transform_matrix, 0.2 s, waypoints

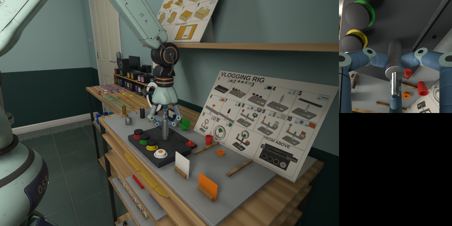R 463 79 913, 0 0 -100, 97 23 0, 19, tips 0 -18 132, 15 9 132, -15 9 132. Base. Camera 281 -512 1195, 30 89 -35, 95 -32 1
matrix: -0.225 0.974 0.005 0.463 0.974 0.225 0.000 0.079 -0.001 0.005 -1.000 0.913; gripper: 0.019; thumb: 0.000 -0.018 0.132; index: 0.015 0.009 0.132; middle: -0.015 0.009 0.132
base: 0.000 0.000 0.000

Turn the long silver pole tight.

matrix: 0.250 0.968 0.004 0.462 0.968 -0.250 -0.002 0.079 -0.001 0.005 -1.000 0.914; gripper: 0.005; thumb: 0.000 -0.010 0.126; index: 0.003 0.002 0.123; middle: -0.003 0.001 0.123
